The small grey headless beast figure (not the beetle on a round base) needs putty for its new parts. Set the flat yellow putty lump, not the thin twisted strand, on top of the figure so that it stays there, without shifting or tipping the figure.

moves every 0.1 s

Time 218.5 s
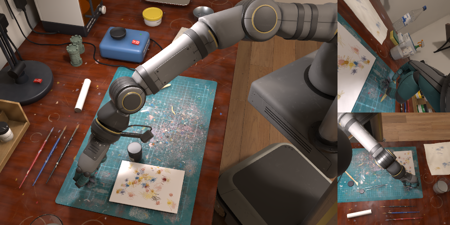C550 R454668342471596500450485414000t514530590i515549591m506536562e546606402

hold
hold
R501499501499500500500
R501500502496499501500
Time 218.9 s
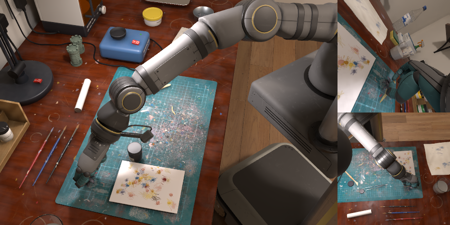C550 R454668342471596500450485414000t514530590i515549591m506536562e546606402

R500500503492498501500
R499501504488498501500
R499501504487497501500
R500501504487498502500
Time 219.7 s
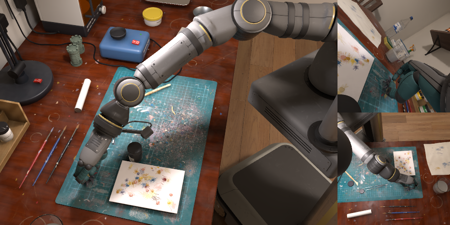C550 R454668343468593481454467417000t514530590i515549591m506536562e544611412

hold
Rt500500501
hold
Rt500499501
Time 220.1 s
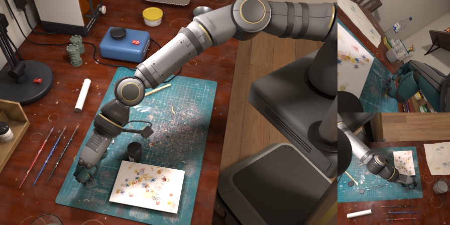C550 R454668343468593480454467418000t515531590i515549591m506536562e544612413

hold
R500500500500501500500
R500500500499506499500
R500500500498512498500
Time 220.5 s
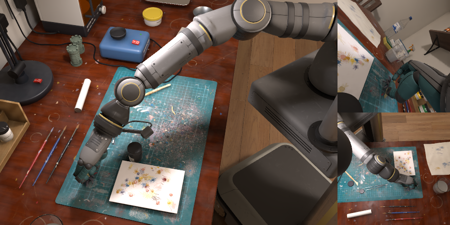C550 R454668343468593480453467418000t515530590i515549591m506536562e544611412

R500500501497516497500
R499500501497519497500
R499500502497520496500
R499500502497520497500t501498501
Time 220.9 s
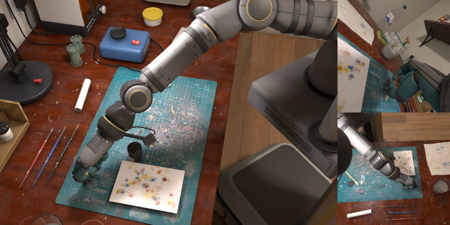C550 R454669343468593484438466430000t514531590i515549591m506536562e546605409

R499500503497520497500
R499500503497520497500
R499501503497520497500
R499501503497521496500i500500501
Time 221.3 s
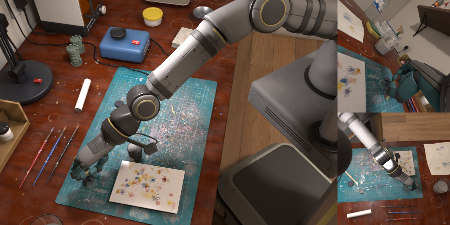C550 R453669344469594487423467446000t514531590i515549591m506536562e548598400

R499501503497521496500t501497502
R499501503498521495500
R499500503498521495500
R499500502498519495500t500496503
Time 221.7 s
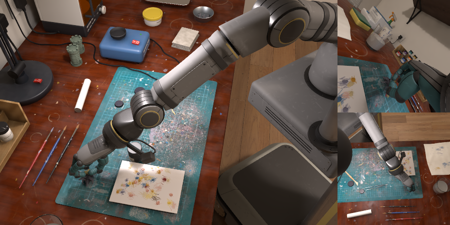C550 R453669345472595491411470466000t515531589i515549592m506536562e554595386

R500499501498514496500t500495503
R500499500499508498500
hold
R501501500
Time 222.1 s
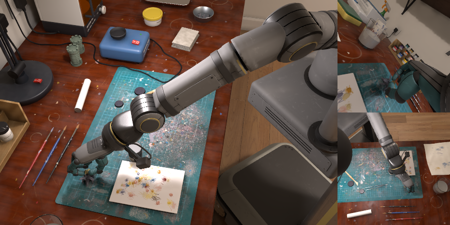C550 R452668346474596493407473477001t515529591i515549592m506536562e557597378

Rt499498501
hold
hold
hold
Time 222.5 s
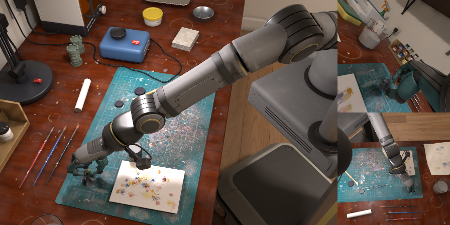C550 R453668346474596493406473478002t515529591i515549592m506536562e557597377

Rt500499501
hold
hold
Rt500499501
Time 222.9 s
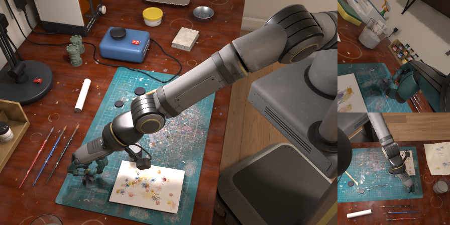C550 R453669346473596493406473478001t515529591i515549592m506536562e557597377

Rt500499500
R501502501500502500500
R501502502500507500500
R501501502500513499500t499499501
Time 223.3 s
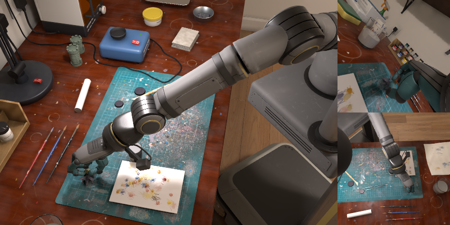C550 R453669346473596494406473480000t515530590i515549592m506536562e558597376

R501501502499517499500
R501500501498520499500
R501500501498520499500
R501500500498519498500
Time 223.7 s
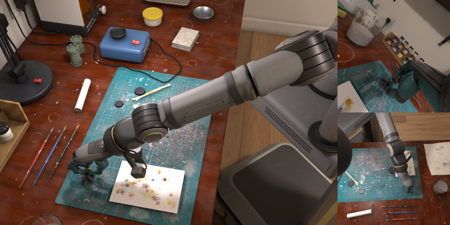C550 R453669347474597497403474499000t514531590i515549592m506536562e562604367

R500500500498514495500
R500501500499509492500
R500501501499504490500t501498501
R500501501499502491500
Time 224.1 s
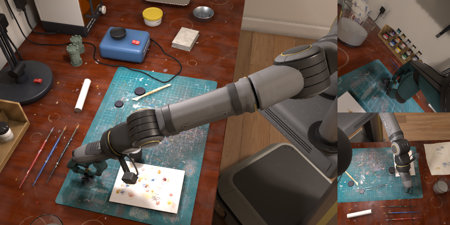C550 R453669346481598499402481511000t514530591i515549592m506536562e562609366

Rt501498501
R500500501500500497500
hold
hold
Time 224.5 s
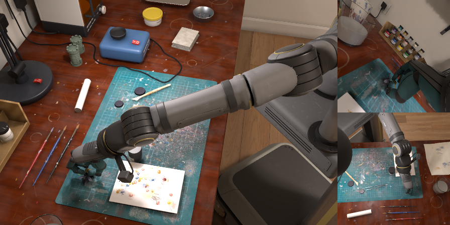C550 R453669346486599498402486512000t515530590i515549592m506536562e560610368

R501500501t500498501
hold
hold
hold
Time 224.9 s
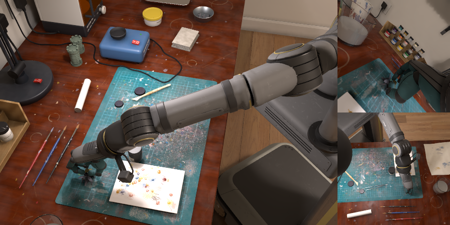C550 R453669346486599498402486512000t515530590i515549592m506536562e560610368

R500500502498504501500
R500500502497509502500
R501500503495513503500
R501500503495515502500
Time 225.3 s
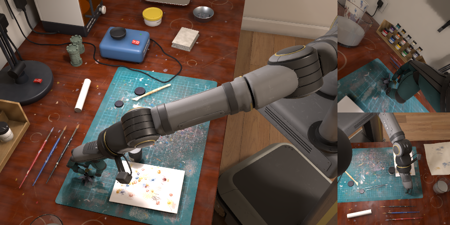C550 R453669346485599497403485519000t515530590i515549592m506536562e560611367

R501500503495515502500
R501500502495515502500
R501500502494515501500
R501501502494515501500
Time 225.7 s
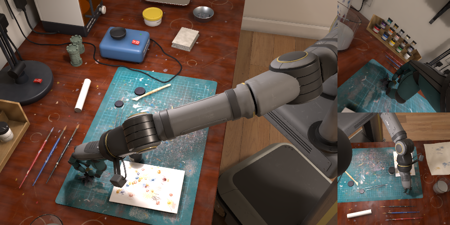C550 R453669347482598494408485535001t515530591i515549592m506536562e561614366

hold
R501500502498506500500
hold
hold
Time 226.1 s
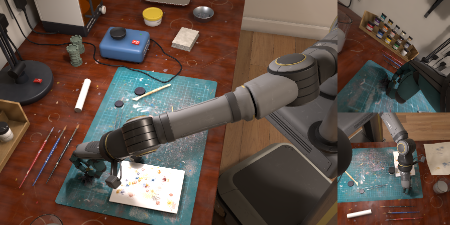C550 R453669347481598492411486544001t515530590i515549592m506536562e560615366

hold
Rt499499501
R500500501499500500500
R500500501496499498500
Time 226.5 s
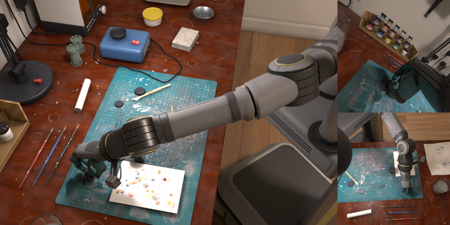C550 R453669347481598492411487544000t515530590i515549592m506536562e560615366

R500500502493499495500
R501501502489498492500
R501501503487497491500t500499501
R501501502484496491500
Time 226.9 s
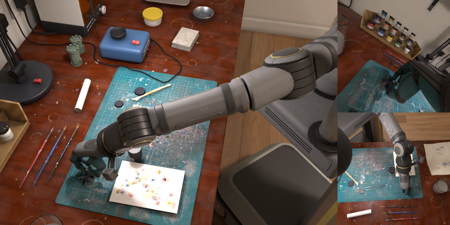C550 R453669347488598483410497544000t514530591i515549592m506536562e558613369

R500501503483496491500
R500501502485496492500
R500500502487497493500
Rt500501500
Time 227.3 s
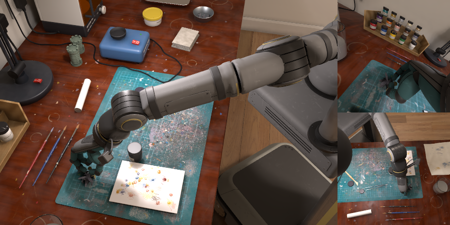C550 R454670347498594467409512539000t514529591i516548591m506536562e555610374

hold
R501499501498499499500t500501499
hold
Ri499501501
